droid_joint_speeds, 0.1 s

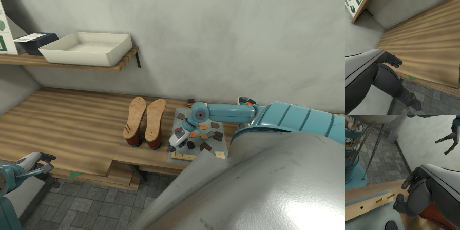R joints -10 62 -13 130 75 -58 -45, 272 -232 97, 0 1 -100, 22 98 1, 7, tips 17 31 107, 18 63 108, 7 44 74. L joints 25 9 -15 120 4 -101 18, 482 184 187, 0 0 -100, -100 0 0, 96, tips 15 12 123, 21 -106 124, 4 -106 125. Torso joints 357. Base. Head -42 49. Camera 109 -52 628, 48 -44 -76, -67 -74 0

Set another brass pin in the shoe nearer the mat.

[-0.39, 0.14, 0.09, -0.07, 0.09, 0.25, -0.36, 0.93, 0.000, 0.000, 0.000, 0.000, 0.000, 0.000, 0.000, 0.000, 0.000, 0.00, 0.00, 0.00, 0.00, 0.00, 0.00, 0.00, 0.00, 0.000, 0.000, 0.000, 0.000, 0.000, 0.000, 0.000, 0.000, 0.000, 0.000, 0.000, 0.000, 0.00, 0.00, 0.00]
